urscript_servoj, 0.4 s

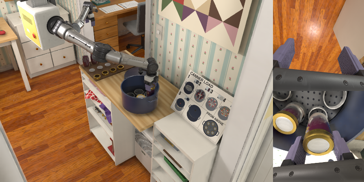R joints 45 84 -66 57 -82 70 47, 350 -782 1010, 0 0 -100, 97 23 1, 57. L joints 46 -10 33 79 -33 -114 -33, 595 339 1024, 0 0 -100, 0 -100 0, 94. Torso joints 550. Base. Camera -654 -1792 2083, 52 60 -62, 76 -66 0
servoj([0.7835, 1.4653, -1.1479, 0.9909, -1.4259, 1.2258, 0.8229]) # right
rq_move(101) # right
servoj([0.8077, -0.1755, 0.5771, 1.3821, -0.5725, -1.9853, -0.5717]) # left
rq_move(0) # left
set_torso([0.550])
set_base([0.000, 0.000, 0.0000])

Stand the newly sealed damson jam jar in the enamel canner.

servoj([0.7889, 1.4092, -1.2350, 0.9183, -1.3846, 1.1514, 0.7881]) # right
rq_move(126) # right
servoj([0.8075, -0.1763, 0.5772, 1.3817, -0.5723, -1.9848, -0.5709]) # left
set_base([0.000, 0.000, -0.0004])
